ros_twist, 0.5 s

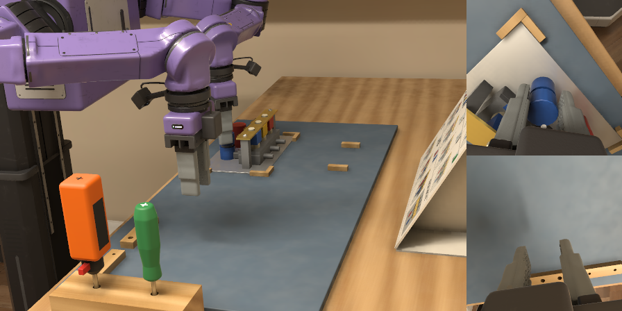R 430 -391 128, 0 0 -100, -6 -100 0, 35. L 349 19 67, 0 0 -100, -58 81 0, 33. Base. Camera 807 -1419 558, -27 90 -34, 96 27 -7

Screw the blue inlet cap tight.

right_twist: {linear: {x: 0.000, y: 0.000, z: 0.000}, angular: {x: 0.00, y: 0.00, z: 0.00}}
right_gripper: {position: 0.035}
left_twist: {linear: {x: 0.004, y: 0.018, z: -0.001}, angular: {x: 0.01, y: -0.01, z: -2.23}}
left_gripper: {position: 0.000}
cmd_vel: {linear: {x: 0.000, y: 0.000}, angular: {z: 0.000}}
